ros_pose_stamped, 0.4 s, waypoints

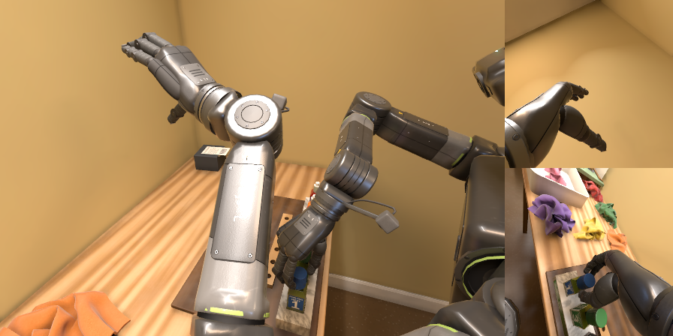R 339 214 139, 0 0 -100, 42 91 0, 35, tips 15 21 124, 24 71 125, 7 71 125, -9 41 58, -21 40 53. L 605 274 487, 94 0 -34, -34 0 -94, 96, tips 15 12 123, 21 -106 124, 4 -106 125, -13 -107 122, -28 -104 102. Camera 199 528 574, 55 -68 -49, -78 -62 -2
right_pose: {position: {x: 0.3387, y: 0.2138, z: 0.1391}, orientation: {x: 0.214, y: 0.977, z: -0.002, w: 0.001}}
right_gripper: {position: 0.0348}
right_thumb: {thumb_x: 0.0146, thumb_y: 0.0212, thumb_z: 0.1243}
right_index: {index_x: 0.0240, index_y: 0.0711, index_z: 0.1252}
right_middle: {middle_x: 0.0066, middle_y: 0.0708, middle_z: 0.1253}
right_ring: {ring_x: -0.0092, ring_y: 0.0407, ring_z: 0.0584}
right_little: {little_x: -0.0214, little_y: 0.0404, little_z: 0.0527}
left_pose: {position: {x: 0.6047, y: 0.2735, z: 0.4867}, orientation: {x: -0.579, y: 0.579, z: -0.405, w: 0.406}}
left_gripper: {position: 0.0960}
left_thumb: {thumb_x: 0.0151, thumb_y: 0.0120, thumb_z: 0.1231}
left_index: {index_x: 0.0211, index_y: -0.1057, index_z: 0.1242}
left_middle: {middle_x: 0.0040, middle_y: -0.1062, middle_z: 0.1253}
left_ring: {ring_x: -0.0125, ring_y: -0.1069, ring_z: 0.1216}
left_little: {little_x: -0.0281, little_y: -0.1044, little_z: 0.1022}

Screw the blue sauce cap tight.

right_pose: {position: {x: 0.3400, y: 0.2146, z: 0.1400}, orientation: {x: -0.143, y: 0.990, z: -0.001, w: 0.001}}
right_gripper: {position: 0.0378}
right_thumb: {thumb_x: 0.0146, thumb_y: 0.0202, thumb_z: 0.1243}
right_index: {index_x: 0.0239, index_y: 0.0734, index_z: 0.1252}
right_middle: {middle_x: 0.0066, middle_y: 0.0727, middle_z: 0.1253}
right_ring: {ring_x: -0.0099, ring_y: 0.0401, ring_z: 0.0627}
right_little: {little_x: -0.0213, little_y: 0.0392, little_z: 0.0586}
left_pose: {position: {x: 0.6037, y: 0.2749, z: 0.4874}, orientation: {x: -0.579, y: 0.579, z: -0.405, w: 0.407}}
